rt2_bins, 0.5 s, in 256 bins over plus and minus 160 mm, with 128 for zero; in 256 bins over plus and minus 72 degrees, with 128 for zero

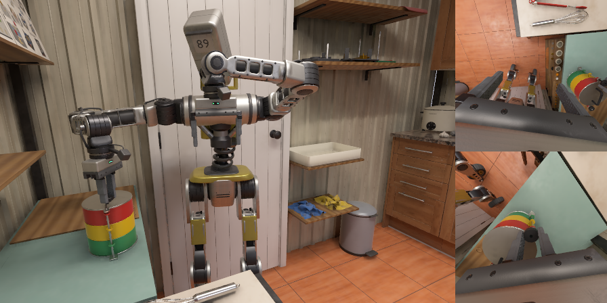R 388 -356 210, 0 0 -100, 97 -25 0, 27. L 403 -31 364, 0 0 -100, 0 -100 0, 110. Base. Camera 1109 -59 503, -97 8 -23, 9 100 -3

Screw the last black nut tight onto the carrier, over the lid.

0 127 123 124 128 128 128 198 128 128 128 128 128 128 0 128 128 128
